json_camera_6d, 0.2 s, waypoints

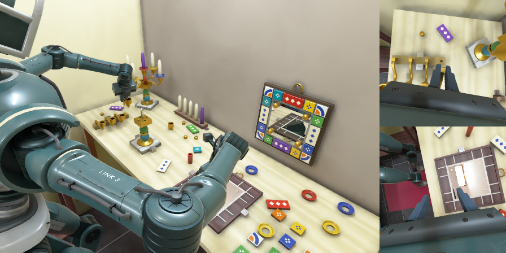R 49 176 769, -29 60 74, 74 -35 57, 67. L -354 -147 1312, -26 51 82, 85 -28 45, 11. Base. Camera 707, 1 -85 -53
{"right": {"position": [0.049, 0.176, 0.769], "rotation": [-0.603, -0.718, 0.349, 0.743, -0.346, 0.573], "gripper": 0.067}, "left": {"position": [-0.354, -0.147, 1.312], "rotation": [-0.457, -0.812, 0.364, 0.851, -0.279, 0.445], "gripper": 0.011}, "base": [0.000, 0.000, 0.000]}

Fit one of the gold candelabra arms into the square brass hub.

{"right": {"position": [0.049, 0.176, 0.768], "rotation": [-0.603, -0.718, 0.349, 0.743, -0.346, 0.573], "gripper": 0.067}, "left": {"position": [-0.332, -0.159, 1.259], "rotation": [-0.214, -0.860, 0.463, 0.970, -0.129, 0.208], "gripper": 0.000}, "base": [0.000, 0.000, 0.000]}
